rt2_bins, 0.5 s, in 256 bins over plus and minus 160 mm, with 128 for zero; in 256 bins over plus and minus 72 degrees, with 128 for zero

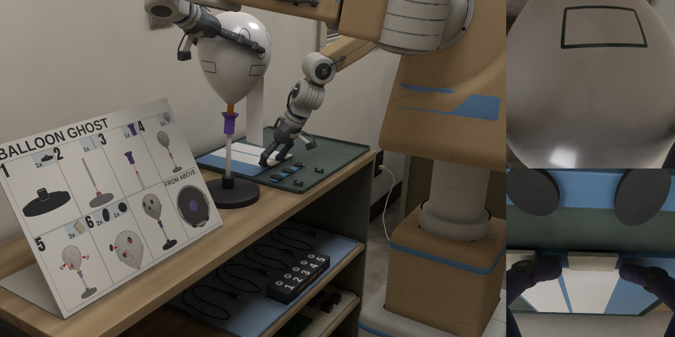R 563 -221 14, 47 0 -89, 0 100 0, 50, tips 0 -33 130, 0 33 131. L 543 -13 359, -1 -86 -52, 100 -2 0, 126, tips 0 91 135, 0 -90 136. Base. Camera -241 1013 560, 53 -77 -36, -82 -57 0

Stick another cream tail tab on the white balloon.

0 128 128 128 128 128 128 192 128 136 127 128 121 127 128 128 128 128 128 128 0 128 128 128 128 128 128 128 128 128
